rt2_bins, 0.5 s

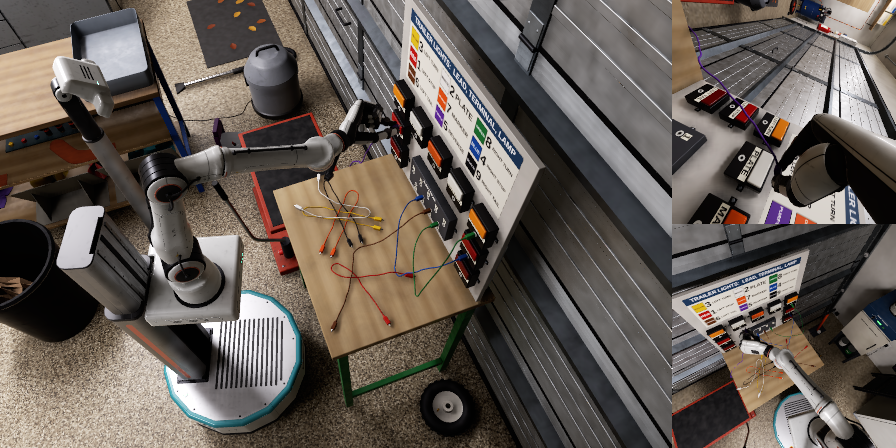R 716 335 444, 96 12 -25, -13 99 -1, 0, tips 21 51 176, 23 81 178, 9 64 88, -14 61 79, -31 60 72. Base. Camera 557 -707 1564, -2 53 -85, 100 -5 -5

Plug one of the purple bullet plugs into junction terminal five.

0 128 135 211 133 96 120 255 129 131 127 128 124 127 128 128 128 128 128 128 128 128 128 128 128 128
